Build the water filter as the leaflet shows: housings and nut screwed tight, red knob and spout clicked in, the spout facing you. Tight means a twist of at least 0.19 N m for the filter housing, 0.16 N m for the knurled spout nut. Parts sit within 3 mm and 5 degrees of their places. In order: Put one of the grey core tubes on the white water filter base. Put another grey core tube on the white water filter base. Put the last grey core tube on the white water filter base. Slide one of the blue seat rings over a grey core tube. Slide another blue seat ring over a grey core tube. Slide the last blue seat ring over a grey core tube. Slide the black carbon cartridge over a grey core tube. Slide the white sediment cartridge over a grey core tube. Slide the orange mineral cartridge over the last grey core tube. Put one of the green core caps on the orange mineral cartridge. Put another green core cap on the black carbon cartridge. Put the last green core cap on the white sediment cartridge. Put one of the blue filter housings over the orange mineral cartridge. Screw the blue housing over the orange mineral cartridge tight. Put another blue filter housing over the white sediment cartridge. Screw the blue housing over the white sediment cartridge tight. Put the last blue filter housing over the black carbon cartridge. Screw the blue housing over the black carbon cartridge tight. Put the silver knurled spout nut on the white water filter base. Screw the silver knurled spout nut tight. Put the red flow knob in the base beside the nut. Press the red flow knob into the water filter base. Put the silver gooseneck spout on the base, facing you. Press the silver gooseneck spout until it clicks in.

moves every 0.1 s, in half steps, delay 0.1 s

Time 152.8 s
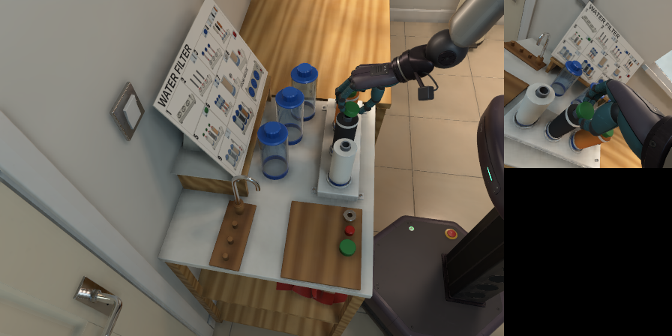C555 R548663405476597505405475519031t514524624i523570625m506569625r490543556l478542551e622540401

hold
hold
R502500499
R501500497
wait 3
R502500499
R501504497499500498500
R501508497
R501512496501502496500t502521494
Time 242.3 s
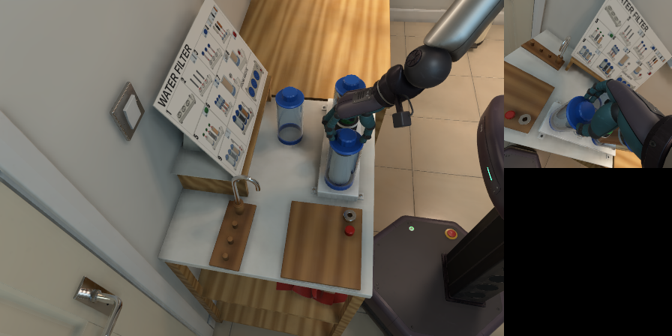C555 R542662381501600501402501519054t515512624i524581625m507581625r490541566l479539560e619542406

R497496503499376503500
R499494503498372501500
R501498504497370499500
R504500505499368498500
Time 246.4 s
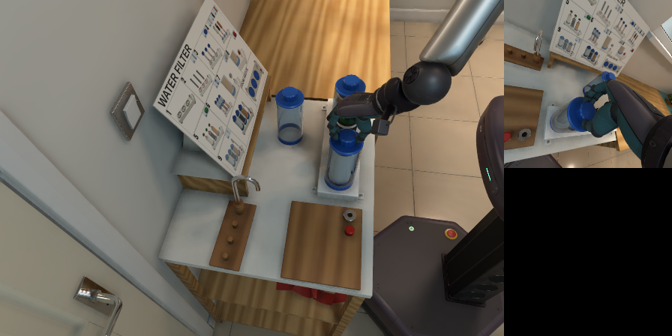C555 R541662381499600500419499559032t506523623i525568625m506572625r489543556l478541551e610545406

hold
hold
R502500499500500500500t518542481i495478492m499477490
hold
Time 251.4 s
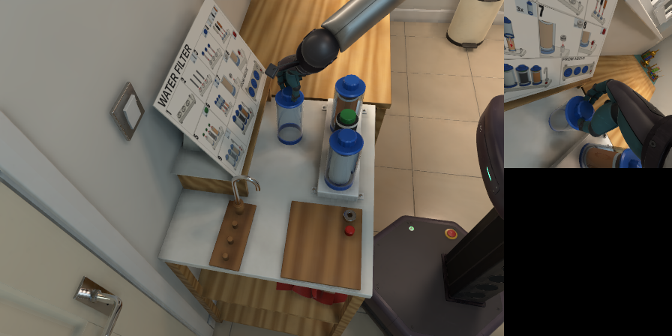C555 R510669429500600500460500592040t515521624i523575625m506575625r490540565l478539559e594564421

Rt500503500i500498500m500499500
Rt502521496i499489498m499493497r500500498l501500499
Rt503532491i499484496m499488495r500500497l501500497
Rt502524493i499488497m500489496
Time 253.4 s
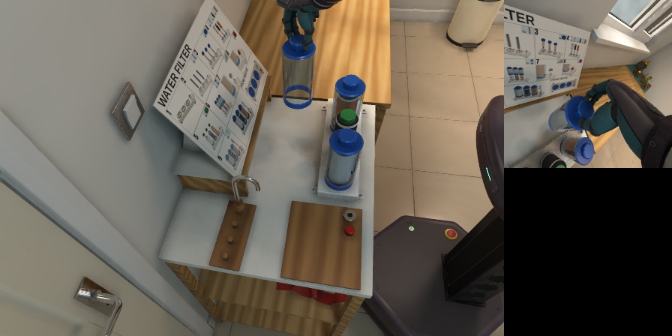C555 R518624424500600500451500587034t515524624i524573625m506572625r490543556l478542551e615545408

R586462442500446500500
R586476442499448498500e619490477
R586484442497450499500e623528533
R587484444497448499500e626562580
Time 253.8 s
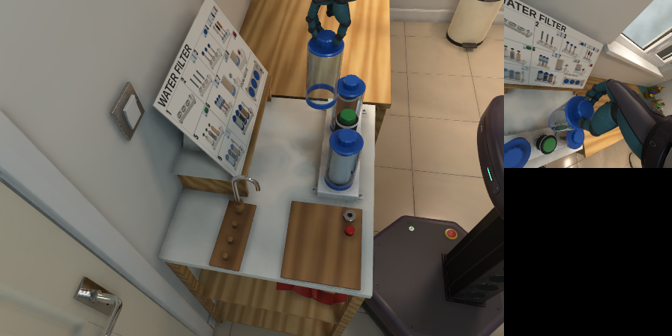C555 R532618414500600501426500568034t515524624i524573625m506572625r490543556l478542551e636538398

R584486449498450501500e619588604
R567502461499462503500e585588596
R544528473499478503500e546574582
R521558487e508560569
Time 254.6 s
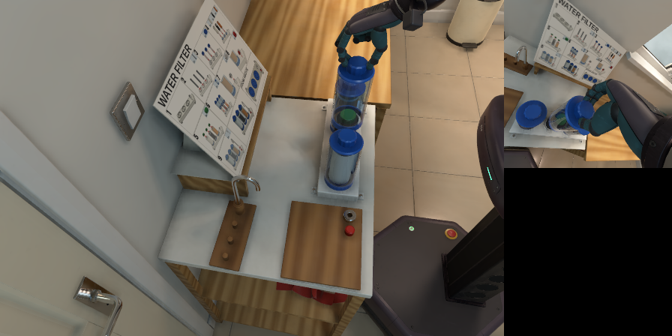C555 R547630405500600500410500544034t515524624i524573625m506572625r490543556l478542551e655557422

R501596497e456494506
R501594497e448490502
R502590499
R502576499
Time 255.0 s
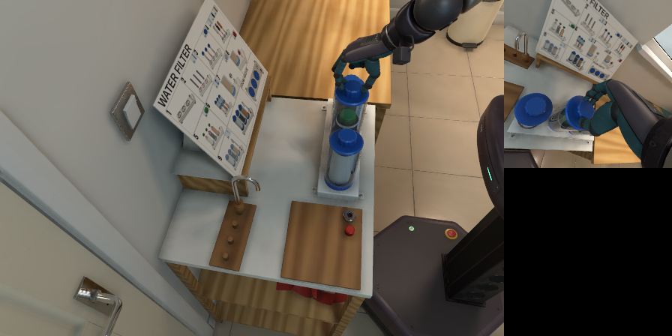C555 R547647405500600500410500544034t515524624i524573625m506572625r490543556l478542551e648556423

R502556499
R502532499
R502514499
R502504499
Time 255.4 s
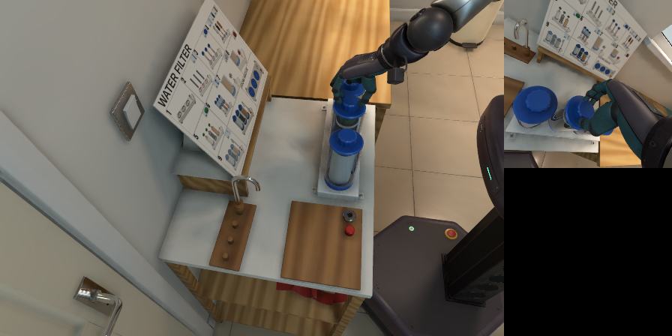C555 R547657405500600499410500544034t515524624i524573625m506572625r490543556l478542551e641558426

hold
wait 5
R502500499
R500504500
R501510502
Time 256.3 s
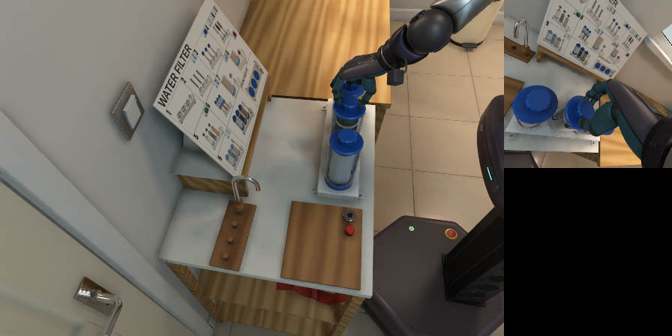C555 R547657405500600500410500544034t515524624i524573625m506572625r490543556l478542551e641558427

R501510502497500499500
R502508499
R499504498502500499500
R499504498
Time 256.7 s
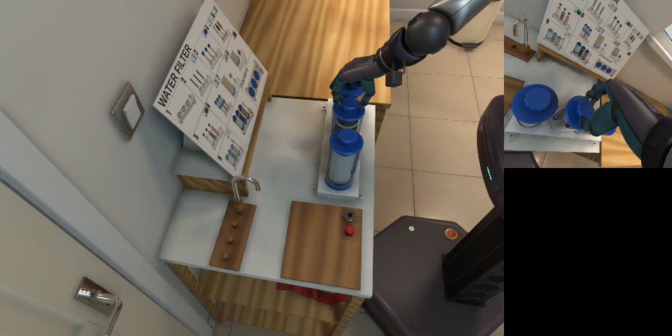C555 R547659405500600499410501544034t515524624i524573625m506572625r490543556l478542551e640560428

hold
hold
hold
R499500498500514500500t504535486i498481495m501484494
R499500498500530500500t503532488i498483495m501486495
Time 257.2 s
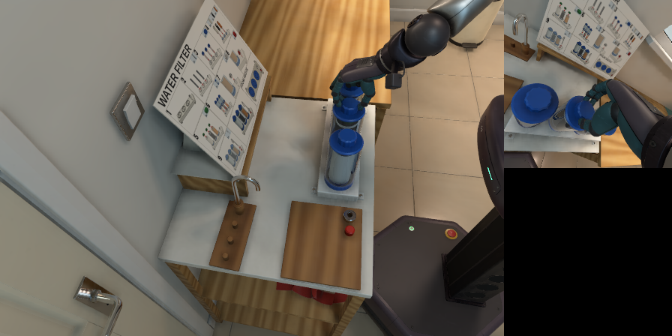C555 R547660405500600500410500544034t514523624i523572625m505572624r490543556l478542551e639560428

R499500498500556500500t503529490i498485496m500487496e441492492
R499500498500580500500t504528491i498486496m499488496
R500500500502604499500t505526492i498487497m499489497e382492482
R500500500502618499500i498488497m500489497
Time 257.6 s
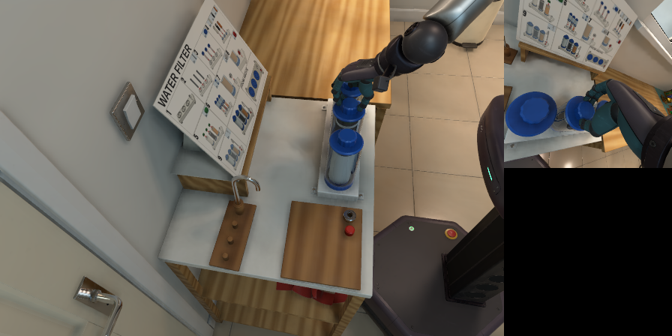C555 R546660405500600500425500566034t513523624i523572625m506572624r490543556l478542551e631558427

R500500500502626499500t505525493m500490497
R500500500502630499500e374516476
R500500500502630499500t504524493i499489498
R500500500502630499500
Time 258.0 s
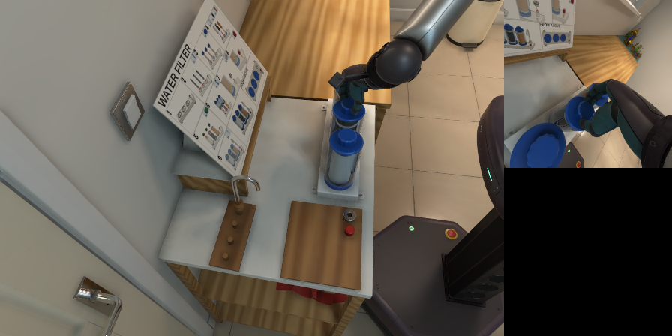C555 R546660405500600500487500599035t513522624i523572625m507572624r490543556l478542551e610558423

R502500499502630499500e422536492
R503500501500630500500
R503500501500630500500
R503500501500630500500
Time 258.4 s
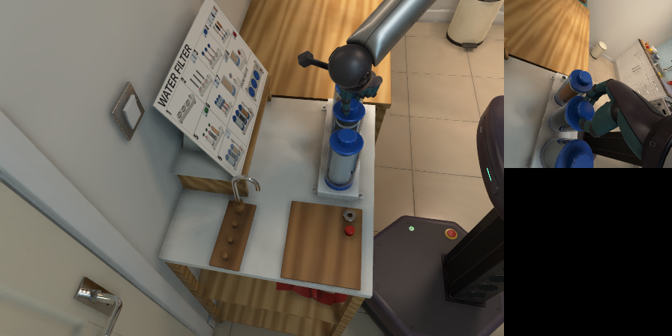C555 R546660405500600501559500581035t513522624i523572625m507572625r490543556l478542551e596563421

R503500501499632498500
R503500501498628501500e499528523
R503500501498618501500t505523493m500491497
R503500501500602500500t504518496i499491498m500493498
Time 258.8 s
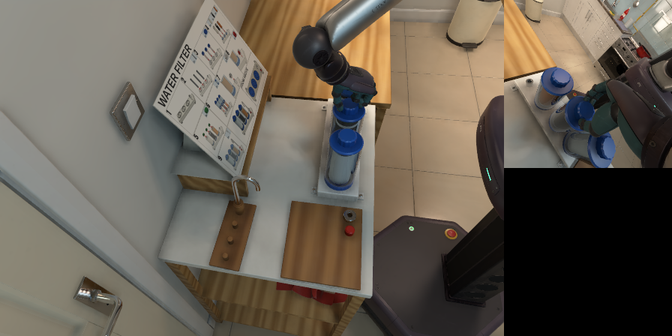C555 R546660405500600501598500518035t514522624i523572625m507572625r490543556l478542551e592568423

R503500501500576500500t501506499i500497499m500498499
R503500501500550500500t500499500i500501500m500501500
R504500501498526501500t500497500i500503500m500503500
R504500499498508501500t500495500i500505500m500505500
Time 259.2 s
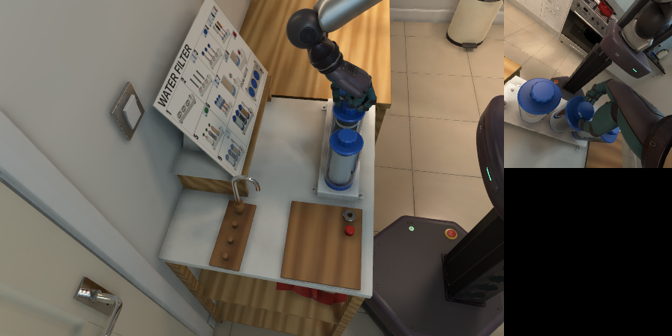C555 R546660405500600501595500469037t513521624i524573625m507573624r490543556l478542551e595569426

R502500499498492501500t501490500i500510500m500510500r500498504l501498503
R501500497500474500500t502491500i500506500m500506500r500499504l500499503
R501498497500448500500t502495500r500498507l500499504
R501498497500424500500t501500500l500499502
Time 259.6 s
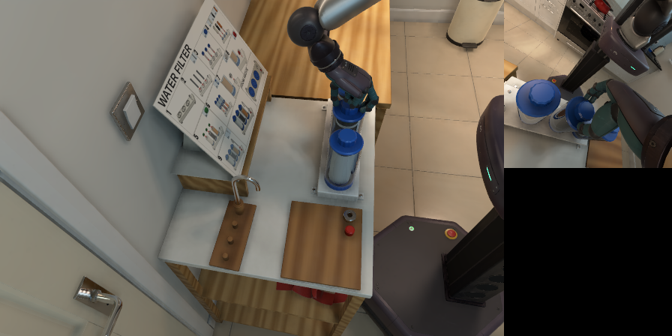C555 R546660405500600500595500470054t514512624i524581625m507581625r490541559l478541553e595570426

R502498499500402500500r500500504l501498504
R502498499500388500500r500500502
R502498499500378500500r500500502l501499504e499482485
R502498499500376500500l500500502
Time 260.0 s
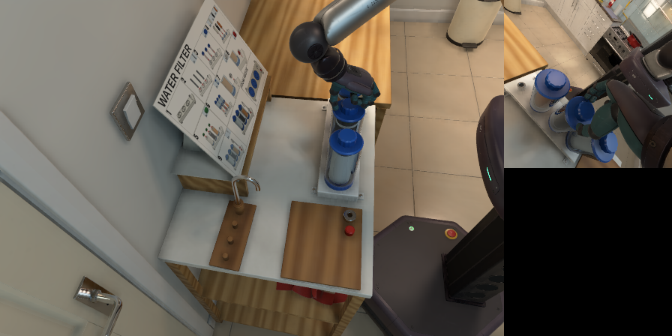C555 R546660405500600500598500521055t515512624i524582625m507581625r490541564l479539557e592568423

R502500499500374500500r500500502
R502500499502376499500
R502498499500374500500e554470503
R502498499500374500500
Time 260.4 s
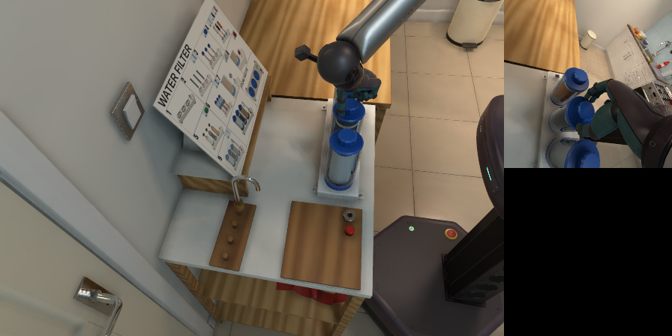C555 R546660405500600500558500582055t515512624i524582625m507581625r490541566l479539559e596563421

R504498499500374500500
R504498499500376500500e601478519
R504498499500376500500
R502500499500374500500
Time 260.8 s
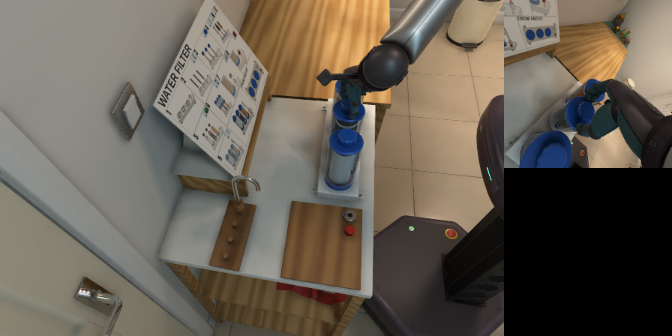C555 R546660405501600500487500599054t515512624i524581625m507581625r490541566l479539559e609558423

R502498499501374502500e640508527
R502498499499376503500t500505500i500495500m500496500
R503498501499388503500e623524520
R503498501498402501500t500505500i500495500m500496500
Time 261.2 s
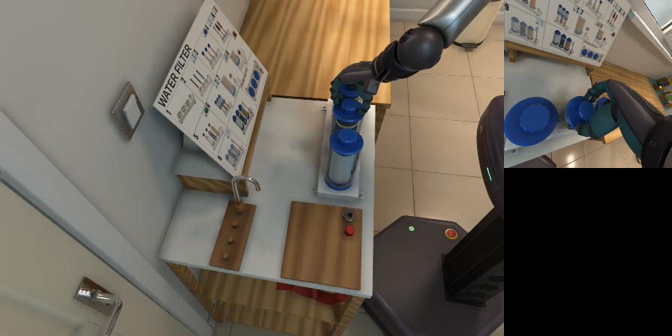C555 R546660405501600501423501564053t515513624i523581625m507581625r490541566l479539559e631559428

R501498502499428503500t500504500i500495500m500496500
R499496503499452503500t500504500m500496500e537508503
R499498503499474503500i500496500m500496500
Rt500504500i500501500m500496500
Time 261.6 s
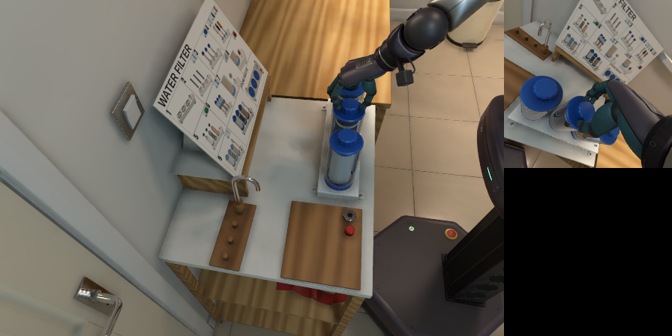C555 R546660405501600501402500520041t515519624i524575625m507575625r490541566l479539559e643561428

Rt500499500m500496500
Rt500504500i500498500m500499500
Rt501514498i499492499m499495499r500500497l500500498
R502500499500504500500t501524494i499488498m499491497l501500497
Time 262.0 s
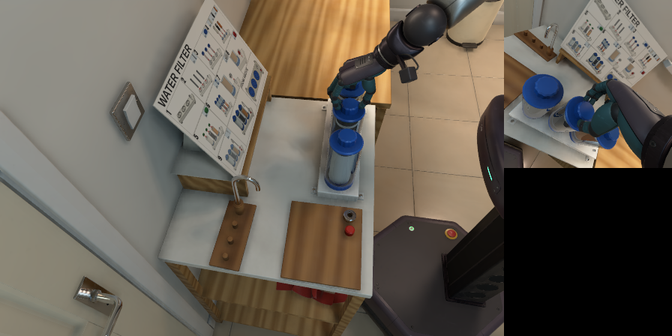C555 R546660405500600500401500515040t515519624i524575625m507573625r490541566l479539559e645561429

R501500497500514500500t501521495r500500497
R501500497500530500500t501518496r500500497l501501497
R500500500500556500500r500500497
R500500500500580500500t502517496m500491498l500501498e435488496
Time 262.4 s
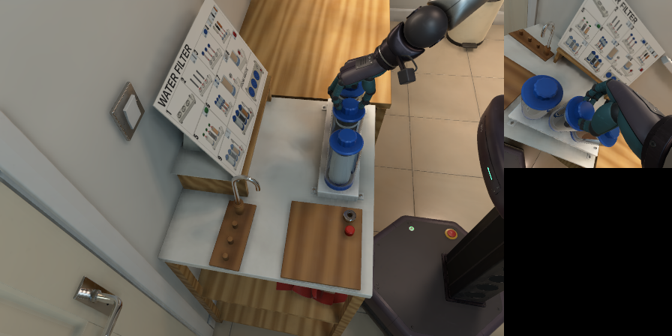C555 R546660405500600500402500522036t515522624i524573625m506572625r490541563l479539556e644561429

R500500500500602500500r500500497l500500498
R500500500502616499500t502519495i499489498l500500498e379484483
R500500500502622499500t503521495i499488498m500490497r500501497l500501498
R500500500502626499500t503524493i498487497m500489496l500501498e363498474
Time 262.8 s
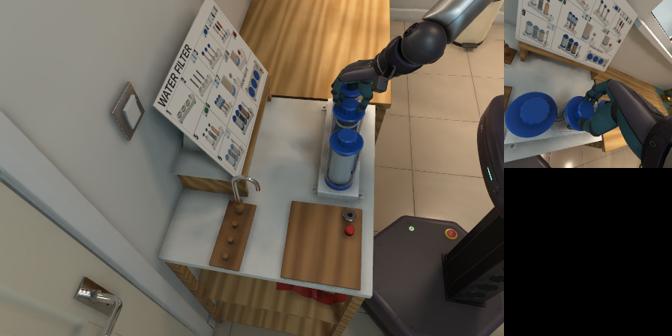C555 R546660405500600500427501569035t515522624i524572625m506572625r490541559l479540553e630558427

R502500499502626499500t503526492m500488496r500501498
R502500499502626499500l500501499e382520480
R502500499500626500500t503526493r499501499
R502500499500626500500
